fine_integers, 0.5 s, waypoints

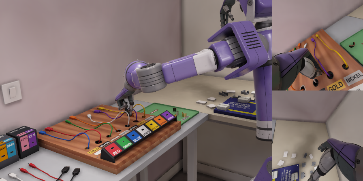R 562 -368 436, -44 18 -88, 83 -29 -47, 96, tips 15 -12 123, 21 106 124, 4 106 125, -13 107 122. L 493 376 86, -17 -8 -98, -90 -39 19, 0, tips 16 -39 124, 17 -53 126, 6 -44 66, -10 -41 59. Base. Camera -763 1141 645, 80 -52 -29, -55 -83 -5
56200,-36810,43629,-22109,-15530,3692,9600,1495,-1211,12304,2111,10566,12424,396,10633,12532,-1254,10669,12162,49302,37601,8612,24836,-16340,-1469,0,1595,-3881,12445,1703,-5263,12571,615,-4358,6612,-988,-4135,5888,0,0,0

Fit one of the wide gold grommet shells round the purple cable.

56162,-36814,43651,-22107,-15529,3688,9600,1492,-1200,12307,2113,10562,12425,393,10631,12533,-1256,10666,12164,49222,35690,6530,24541,-16241,-723,0,1595,-4481,12245,1777,-4705,12388,612,-4359,6602,-986,-4137,5880,14,7,-1
